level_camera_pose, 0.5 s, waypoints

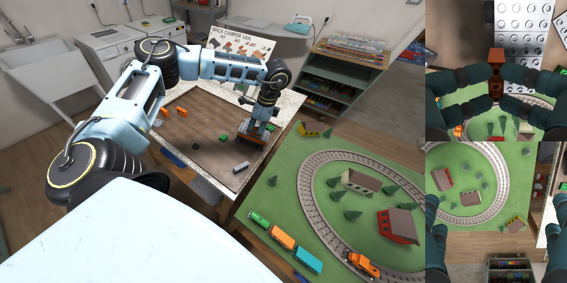R 444 106 194, 0 100 0, -76 0 65, 112, tips 19 -66 131, 19 66 131, -19 66 131, -19 -66 131. L 170 419 375, -1 100 -1, 46 2 89, 6, tips 19 11 108, 19 -11 108, -19 -11 108, -19 11 108. Base. Head 40 53. Camera 1406, 0 80 60, 100 0 0
R611526298500600500424500565112t500500500i500500500m500500500r500500500 L542605344499600499546502589006t500500500i500500500m500500500r500500500 B500500500 E500500

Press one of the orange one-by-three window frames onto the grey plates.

L543606345500600499546500589000t500495496i500509494m500508494r500492494
